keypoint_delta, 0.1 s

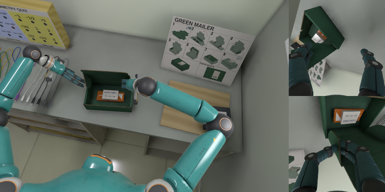R -48 842 451, -32 82 48, -95 -31 -11, 0, tips 0 -6 141, 12 8 144, -12 8 143. L -323 897 515, 58 82 -1, -58 42 70, 126, tips 0 72 146, 12 -70 147, -12 -72 146. Base. Camera 1855, 2 91 42, 100 -3 0

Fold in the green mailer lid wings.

R500534467503482528503483526t500515492i500484493m500488495 L496516492498502502504498497t500500500i500500500m500500500 B500500500
